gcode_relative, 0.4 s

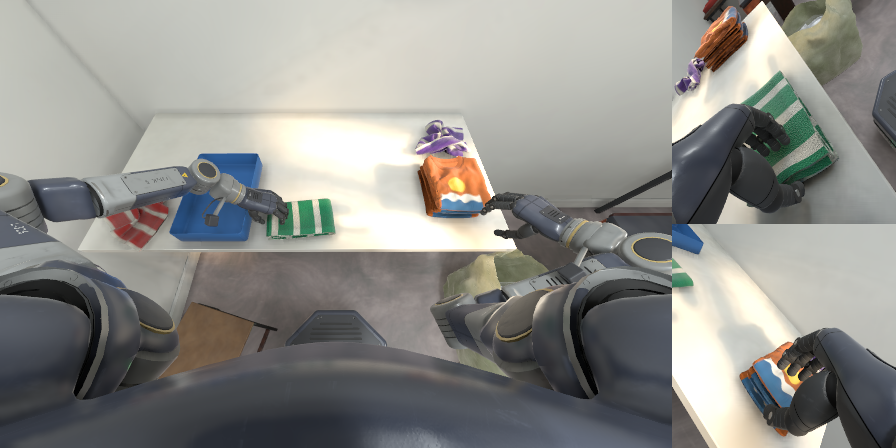R 363 -392 178, 32 19 -93, 81 46 37, 44, tips 15 17 124, 21 76 126, 4 77 126, -13 77 122, -27 79 109. L 442 205 38, 0 -4 -100, -4 100 -4, 47, tips 15 -16 124, 21 -77 125, 4 -78 125, -13 -78 121, -28 -80 109. Base. Head 0 62. Camera 97 0 667, 47 0 -88, 0 -100 0

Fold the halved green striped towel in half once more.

T1 G91 G1 X0.0 Y0.0 Z0.0 A0.0 B0.0 C0.0 S44.5
T2 G91 G1 X-5.7 Y13.1 Z2.0 A9.3 B0.6 C0.0 S46.9
